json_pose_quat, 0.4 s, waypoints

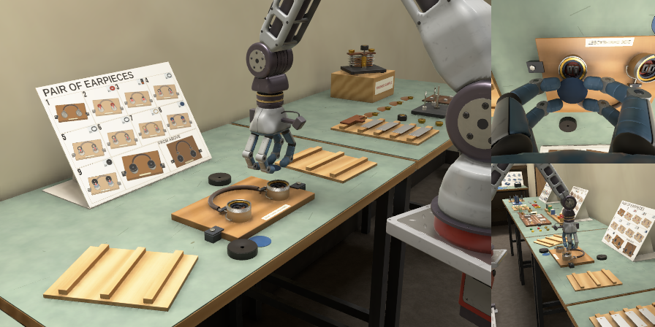R 386 -471 899, 0 0 -100, 94 33 0, 30, tips 18 -24 130, 18 22 130, -18 22 130, -18 -24 131. Camera 1047 502 1336, -49 -80 -34, -85 53 -2
{"arm": {"position": [0.386, -0.471, 0.899], "rotation": [0.000, 0.578, 0.816, -0.001], "gripper": 0.030, "thumb": [0.018, -0.024, 0.130], "index": [0.018, 0.022, 0.130], "middle": [-0.018, 0.022, 0.130], "ring": [-0.018, -0.024, 0.131]}}

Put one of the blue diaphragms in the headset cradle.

{"arm": {"position": [0.380, -0.451, 0.876], "gripper": 0.028, "index": [0.018, 0.019, 0.129], "middle": [-0.018, 0.019, 0.129], "ring": [-0.018, -0.019, 0.129]}}
